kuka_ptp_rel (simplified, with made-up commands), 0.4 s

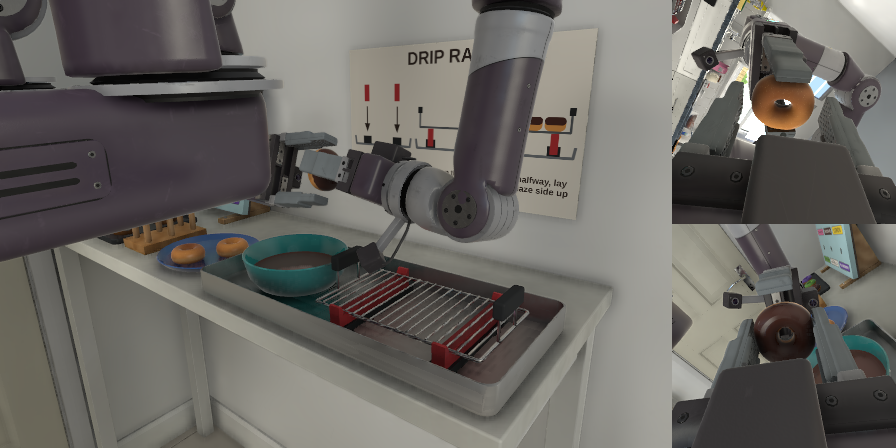R joints 18 61 31 100 -103 -92 13, 343 -53 186, 9 99 8, 91 -5 -42, 50. L joints -2 52 52 83 -88 -97 108, 342 -41 184, 2 -99 12, 41 11 90, 71. Torso joints 800. Base. Camera -111 -473 298, 71 64 -29, 66 -75 -4

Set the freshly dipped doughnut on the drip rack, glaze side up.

R: PTP_REL {A1 4.02, A2 -2.21, A3 -0.50, A4 0.92, A5 -3.13, A6 4.85, A7 1.67}
R: GRIP(50.4)
L: PTP_REL {A1 5.22, A2 -2.70, A3 0.35, A4 2.28, A5 -4.70, A6 5.10, A7 -0.22}
